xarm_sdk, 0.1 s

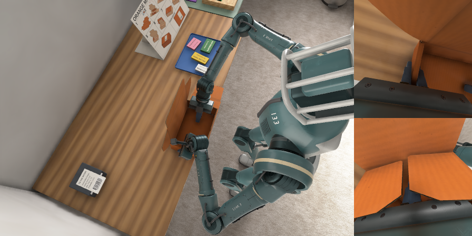R 411 0 18, -1 47 -88, -100 -5 -1, 0. L 433 182 37, 42 1 -91, 4 -100 0, 9. Base. Camera 266 474 1171, 20 -35 -91, -93 -37 -6
right.set_servo_cartesian([410.8, -0.5, 18.2, -179.3, 28.3, -87.0])
right.set_gripper_position(0)
left.set_servo_cartesian([433.4, 182.1, 36.7, 179.9, -25.1, 2.1])
left.set_gripper_position(69)
base.move(0.0, 0.0, 0.0)

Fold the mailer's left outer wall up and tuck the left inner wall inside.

right.set_servo_cartesian([409.6, -0.2, 12.2, -179.7, 29.0, -87.1])
right.set_gripper_position(3)
left.set_servo_cartesian([440.8, 182.5, 27.2, 179.8, -25.1, 2.2])
left.set_gripper_position(65)
base.move(-0.1, 0.0, 0.0)
